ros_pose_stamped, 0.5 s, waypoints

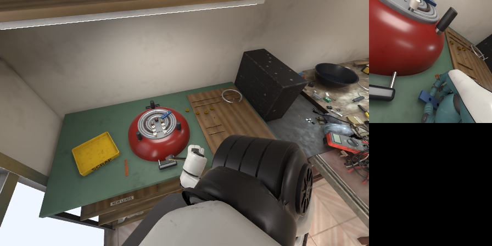R 228 -354 7, 0 0 -100, 54 -84 0, 6, tips 18 32 106, 19 61 109, 6 45 63, -10 42 56, -22 41 51. Base. Head -51 51. Camera 36 -63 732, 40 -49 -78, -78 -63 0
pose: {position: {x: 0.2281, y: -0.3543, z: 0.0067}, orientation: {x: -0.959, y: -0.284, z: -0.002, w: 0.001}}
gripper: {position: 0.0058}
thumb: {thumb_x: 0.0182, thumb_y: 0.0322, thumb_z: 0.1062}
index: {index_x: 0.0188, index_y: 0.0607, index_z: 0.1088}
middle: {middle_x: 0.0063, middle_y: 0.0452, middle_z: 0.0629}
ring: {ring_x: -0.0101, ring_y: 0.0424, ring_z: 0.0561}
little: {little_x: -0.0220, little_y: 0.0414, little_z: 0.0509}
base: {forward: 0.0000, left: 0.0000, turn_left: 0.000}
head: {pan: -0.890, tilt: 0.888}

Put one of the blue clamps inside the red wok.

pose: {position: {x: 0.2290, y: -0.3540, z: -0.0035}, orientation: {x: -0.958, y: -0.285, z: -0.003, w: 0.001}}
gripper: {position: 0.0000}
thumb: {thumb_x: 0.0182, thumb_y: 0.0342, thumb_z: 0.1052}
index: {index_x: 0.0188, index_y: 0.0567, index_z: 0.1067}
middle: {middle_x: 0.0063, middle_y: 0.0444, middle_z: 0.0625}
ring: {ring_x: -0.0105, ring_y: 0.0419, ring_z: 0.0567}
little: {little_x: -0.0217, little_y: 0.0414, little_z: 0.0508}
base: {forward: -0.0001, left: 0.0000, turn_left: 0.000}
